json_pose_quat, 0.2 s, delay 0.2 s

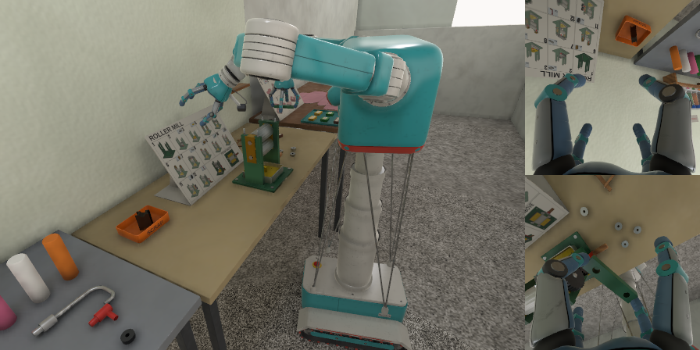R 353 -206 267, 3 -2 -100, -100 2 -3, 83, tips 0 -49 123, 76 0 122, 0 48 123, -78 0 121. L 545 237 382, 77 10 -63, -53 66 -54, 96, tips 0 55 123, 55 0 123, 0 -55 123, -55 0 123. Base. Camera 152 1015 619, 22 -84 -49, -97 -22 -6
{"right": {"position": [0.353, -0.206, 0.267], "rotation": [0.002, -0.698, 0.716, -0.016], "gripper": 0.083, "thumb": [0.000, -0.049, 0.123], "index": [0.076, 0.000, 0.122], "middle": [0.000, 0.048, 0.123], "ring": [-0.078, 0.000, 0.121]}, "left": {"position": [0.545, 0.237, 0.382], "rotation": [0.408, -0.392, 0.813, -0.136], "gripper": 0.096, "thumb": [0.000, 0.055, 0.123], "index": [0.055, 0.000, 0.123], "middle": [0.000, -0.055, 0.123], "ring": [-0.055, 0.000, 0.123]}, "base": [0.000, 0.000, 0.000]}

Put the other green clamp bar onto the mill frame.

{"right": {"position": [0.386, -0.111, 0.284], "rotation": [0.001, -0.662, 0.749, -0.017], "gripper": 0.068, "thumb": [0.000, -0.040, 0.122], "middle": [0.000, 0.034, 0.122], "ring": [-0.077, 0.000, 0.121]}, "left": {"gripper": 0.097, "ring": [-0.056, 0.000, 0.123]}, "base": [0.000, 0.000, -0.001]}
